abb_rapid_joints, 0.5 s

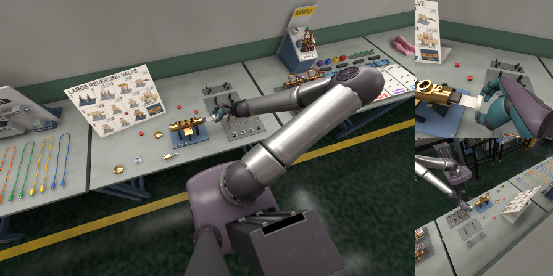R joints 71 59 50 122 22 -6 -49, 468 -61 106, 0 46 -89, 99 -15 -8, 32, tips 15 22 124, 24 72 126, 6 67 125, -10 41 59, -21 41 54. Torso joints 813. Base. Camera 2 133 823, 44 -14 -89, -30 -95 0
MoveAbsJ [70.8,59.0,49.5,122.1,22.0,-6.1,-49.1], vmax, fine, tool0;
g_MoveTo 31.9;
Set_thumb [14.9,22.1,124.2];
Set_index [23.6,71.5,125.6];
Set_middle [6.2,66.6,124.7];
Set_ring [-9.8,41.2,59.4];
Set_little [-21.3,40.6,53.7];
Set_torso [812.8];
Set_base [0.0,0.0,0.0];

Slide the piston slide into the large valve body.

MoveAbsJ [74.3,69.4,53.6,120.9,21.4,-1.7,-47.8], vmax, fine, tool0;
g_MoveTo 15.7;
Set_thumb [15.9,29.2,123.1];
Set_index [23.6,66.5,124.4];
Set_middle [6.1,65.8,124.4];
Set_ring [-10.2,41.5,59.2];
Set_little [-21.5,40.9,53.5];
Set_base [-0.2,0.2,0.0];
